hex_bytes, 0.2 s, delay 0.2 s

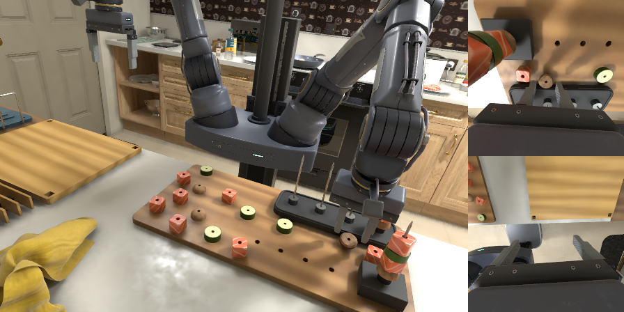R -311 159 800, 0 100 0, -94 0 34, 110. L 265 364 423, 8 99 15, -88 0 47, 39. Base. Camera 421, 4 46 88, 100 -9 0

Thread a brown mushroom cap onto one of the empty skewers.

80080080080080080000081E7FF8AF800800800A43800800800
